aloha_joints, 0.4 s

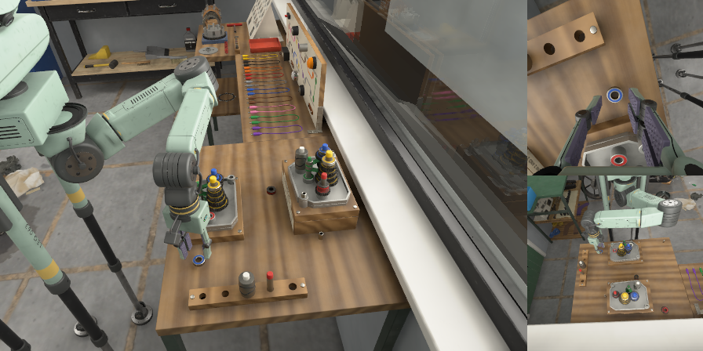R joints -31 105 82 133 74 85 11, 497 -209 47, 0 0 -100, -92 39 0, 43. Torso joints 618. Base. Camera 602 -745 708, 9 76 -65, 99 -15 -3
[-0.545, 1.832, 1.438, 2.327, 1.290, 1.486, 0.184, 0.36, 0.618, 0.000, 0.000, 0.000]

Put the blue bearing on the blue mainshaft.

[-0.537, 1.810, 1.499, 2.341, 1.350, 1.455, 0.172, 0.36, 0.618, 0.000, 0.000, 0.000]
